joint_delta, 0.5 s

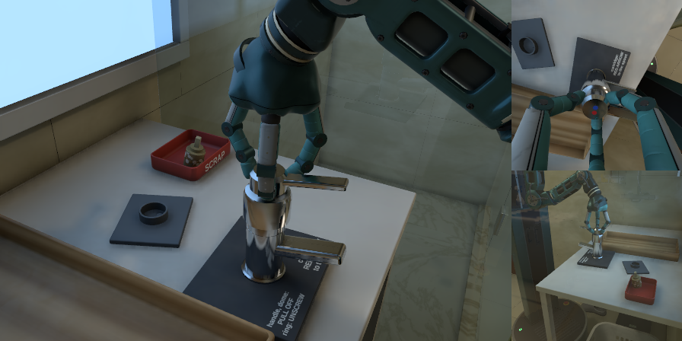R joints -33 -10 130 -13 -82 -163, 334 137 156, 0 0 -100, -97 -22 0, 34, tips 0 -27 151, 21 12 151, -21 12 151. Torso joints 813. Base. Camera -2 442 434, 66 -55 -51, -63 -78 4

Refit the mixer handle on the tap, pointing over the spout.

R501503501500495499510t500491500i507504501m492504500 B500500500
